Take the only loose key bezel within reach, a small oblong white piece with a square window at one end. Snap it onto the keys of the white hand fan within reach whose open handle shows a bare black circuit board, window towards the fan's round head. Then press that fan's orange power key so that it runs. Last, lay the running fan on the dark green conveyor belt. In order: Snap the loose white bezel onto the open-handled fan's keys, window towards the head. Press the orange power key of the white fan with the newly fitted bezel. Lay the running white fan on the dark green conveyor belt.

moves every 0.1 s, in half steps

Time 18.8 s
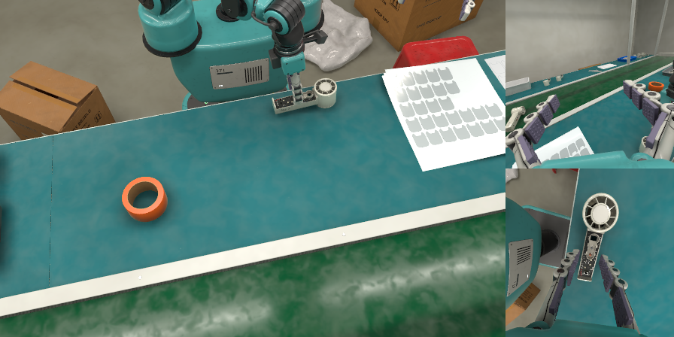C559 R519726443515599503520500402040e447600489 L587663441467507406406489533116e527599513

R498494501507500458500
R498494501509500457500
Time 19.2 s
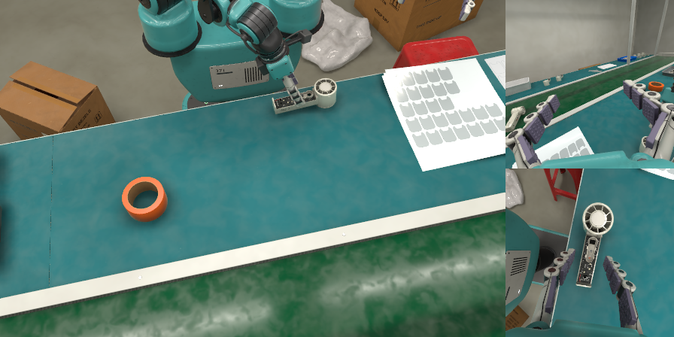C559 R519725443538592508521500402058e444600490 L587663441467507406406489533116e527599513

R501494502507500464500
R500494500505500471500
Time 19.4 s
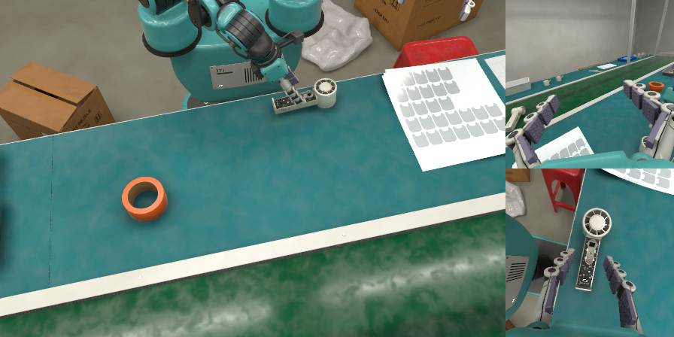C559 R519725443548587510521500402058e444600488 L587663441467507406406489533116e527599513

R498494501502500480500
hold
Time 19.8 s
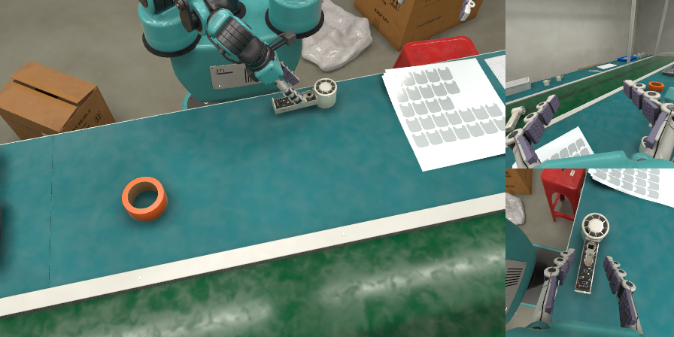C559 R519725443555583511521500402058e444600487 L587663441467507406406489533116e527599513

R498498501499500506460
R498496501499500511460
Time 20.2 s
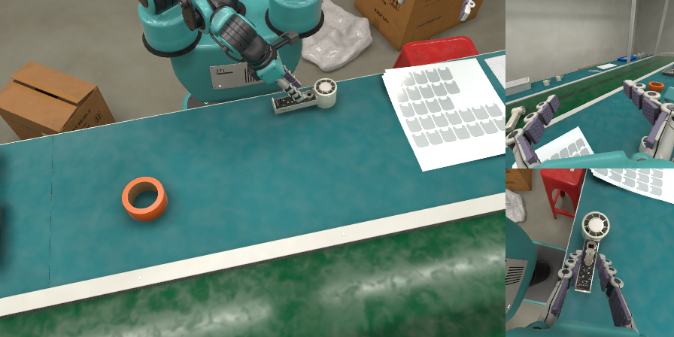C559 R519725443551586511521500402018e443600488 L587663441467507406406489533116e527599513

R496494501492500535482
R497492500491500540500
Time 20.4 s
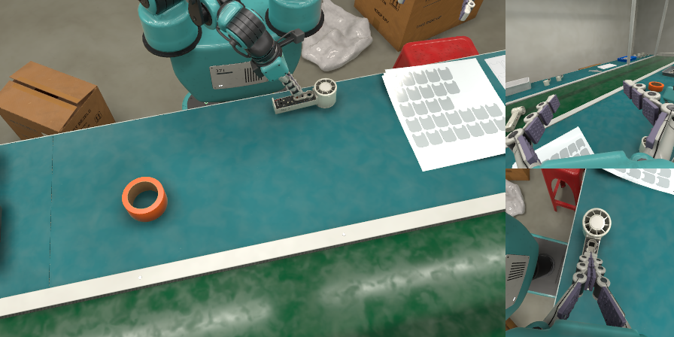C559 R519724443542590509521500402000e443600490 L587663441467507406406489533116e527599513

R496490501493500542500
R496490501491500543500
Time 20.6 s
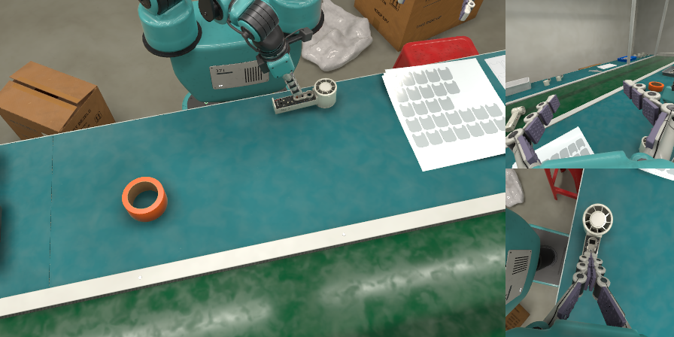C559 R519724443531595507521500402000e443600491 L587663441467507406406489533116e527599513

R496490501491500540500
R497494500493502536500
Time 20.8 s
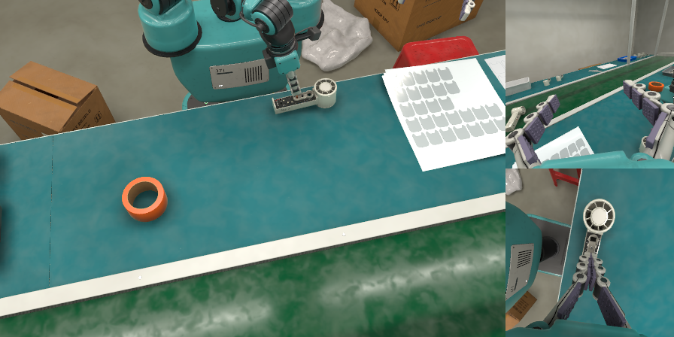C559 R518723443519598504521500402000e444600491 L587663441467507406406489533116e527599513

R498504501496502527500
R498514501497500515500
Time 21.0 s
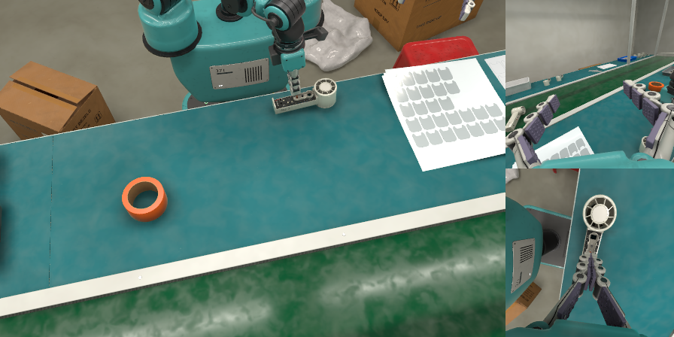C559 R518723442510599502520500402000e447600490 L587663441467507406406489533116e527599513

R497514502498500507500
hold
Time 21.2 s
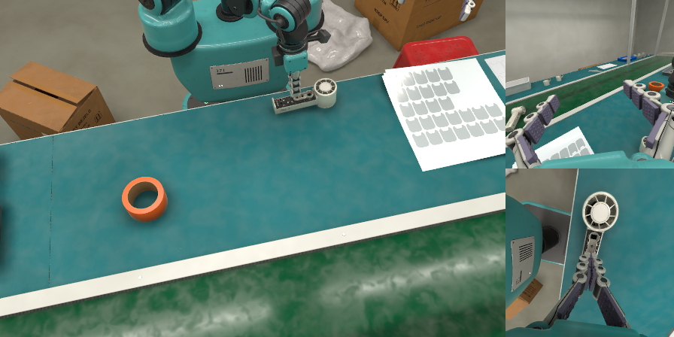C559 R518725442507600502520500402000e449601489 L587663441467507406406489533116e527599513

hold
R498498501
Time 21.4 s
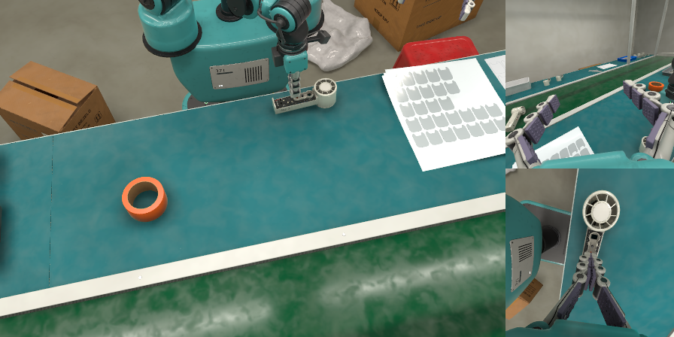C559 R518726443507600501520500402000e449601489 L587663441467507406406489533116e527599513

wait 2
R500502500
R500506500500498500500
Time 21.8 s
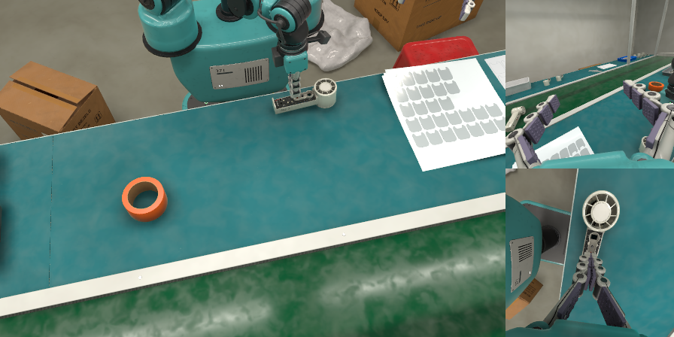C559 R518726443507600501520500402000e449601489 L587663441467507406406489533116e527599513

R501508502
R501510502
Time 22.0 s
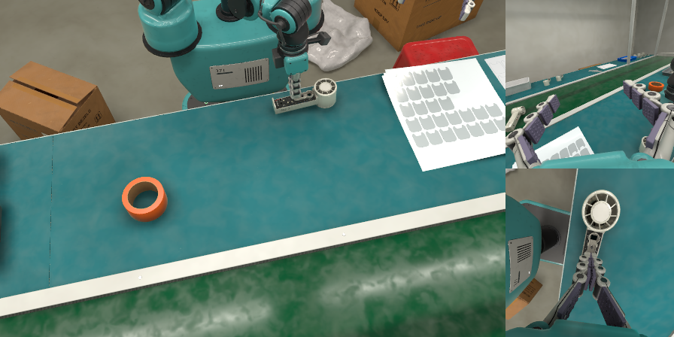C559 R519727442507600502521500402000e450601488 L587663441467507406406489533116e527599513

R500508503
R498508501
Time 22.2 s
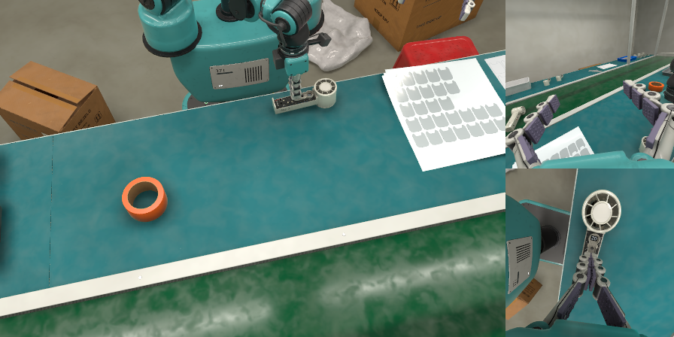C559 R519727442507600502521500402000e451601488 L587663441467507406406489533116e527599513

hold
hold
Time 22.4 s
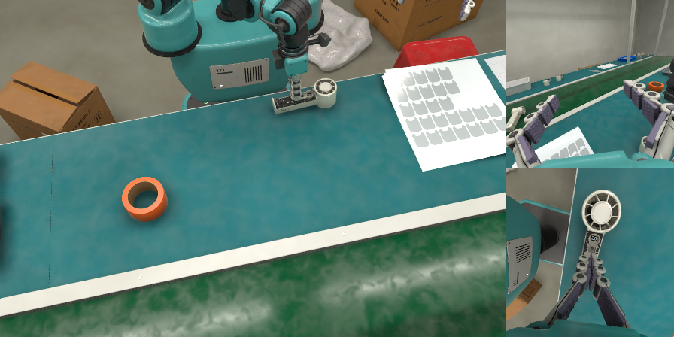C559 R519728443507600502521500402000e451601487 L587663441467507406406489533116e527599513

hold
hold
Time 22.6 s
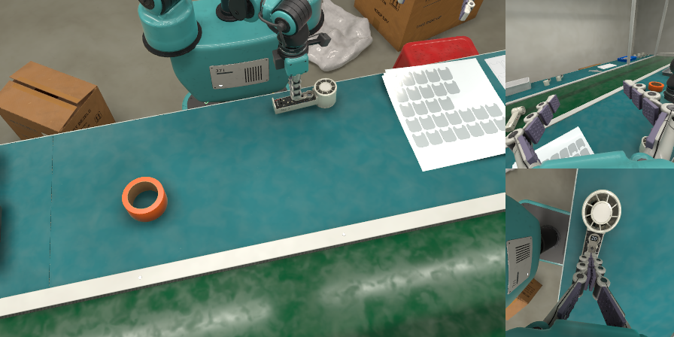C559 R519728443507600502521500402000e451601487 L587663441467507406406489533116e527599513

hold
R498496501
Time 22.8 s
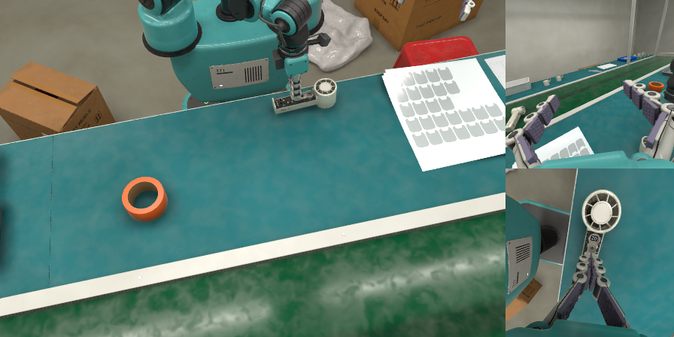C559 R519728443507600502521500402000e451601487 L587663441467507406406489533116e527599513

R497486500502500499540
R498484501502500490540
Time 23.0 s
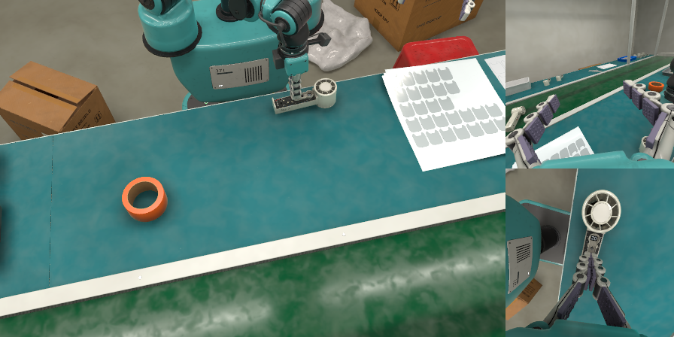C559 R519727442507600502521500402000e451601488 L587663441467507406406489533116e527599513

R498488501503500482540
R500492503506500472540
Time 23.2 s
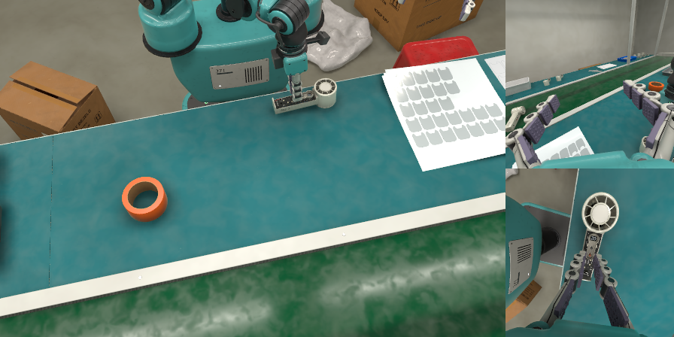C559 R519726442511599503521501402028e449601489 L587663441467507406406489533116e527599513

R498494501508500465530
R498494501509500460500
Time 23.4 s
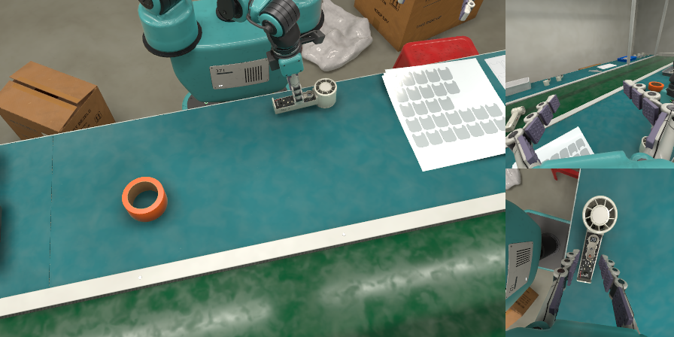C559 R519726443520598505521501402042e447600489 L587663441467507406406489533116e527599513

R498494501507502458500
R500494503507502458500
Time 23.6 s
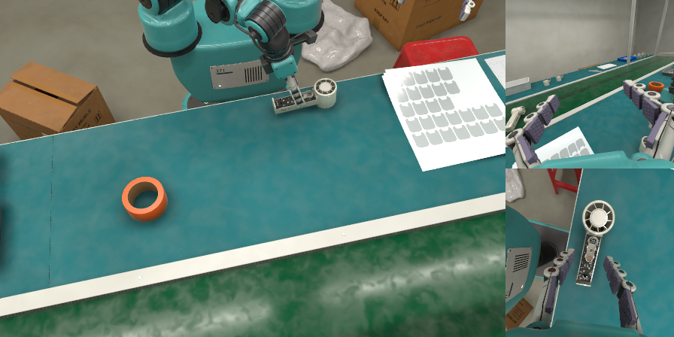C559 R519726442531595508521501402058e445600489 L587663441467507406406489533116e527599513

R501494502507500458500
R501494502506500462500
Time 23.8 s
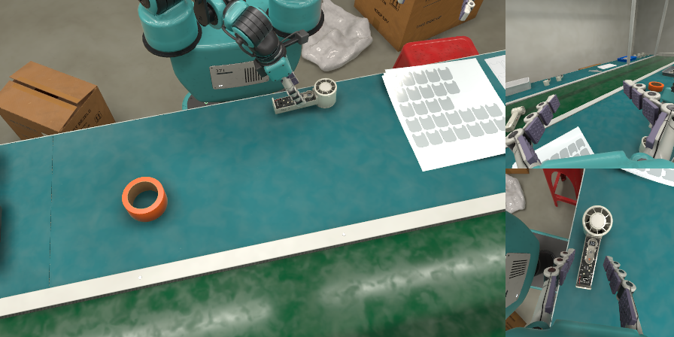C559 R519725443542590510521501402058e444600489 L587663441467507406406489533116e527599513

R500494500506500469500
R498494501503500482500
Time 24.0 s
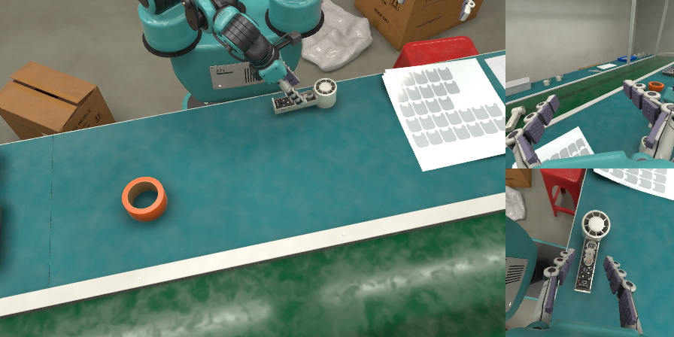C559 R519725443551585511521500402058e444600487 L587663441467507406406489533116e527599513

R498494501502500490500
hold
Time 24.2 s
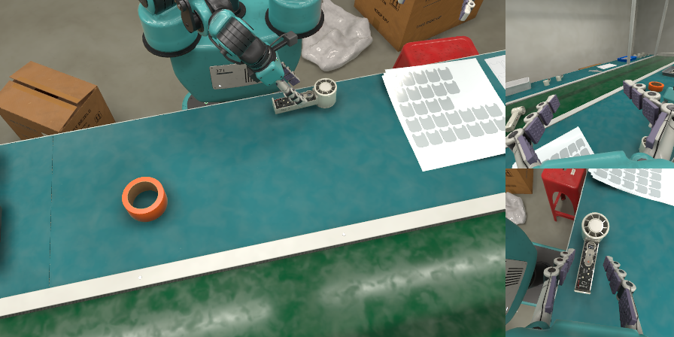C559 R519725443554583512521501402058e444600486 L587663441467507406406489533116e527599513

hold
hold
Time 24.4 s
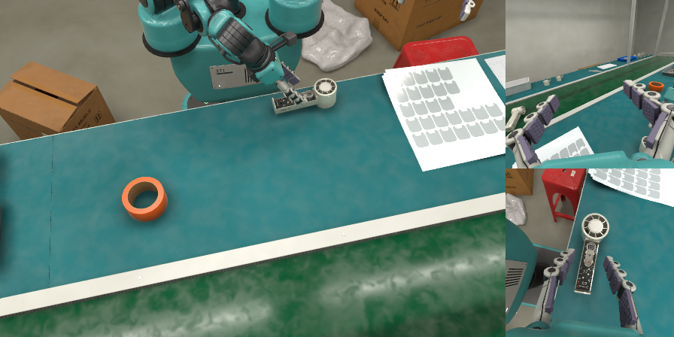C559 R519725443555583512521501402058e444600486 L587663441467507406406489533116e527599513

hold
hold
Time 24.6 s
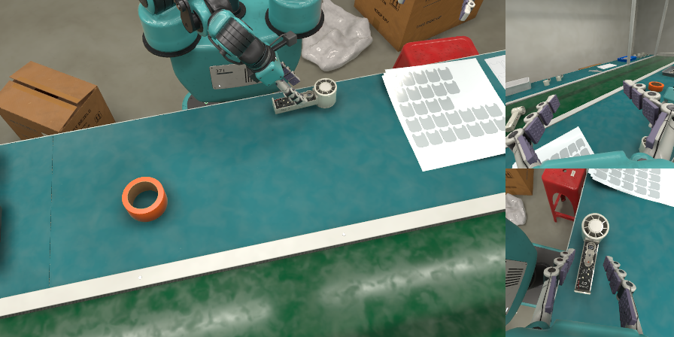C559 R519725443555583512521501402058e444600486 L587663441467507406406489533116e527599513

hold
hold
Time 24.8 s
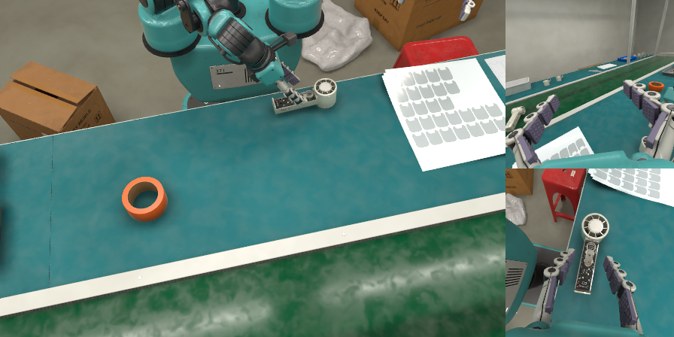C559 R519725443555583512521501402058e444600486 L587663441467507406406489533116e527599513

hold
hold
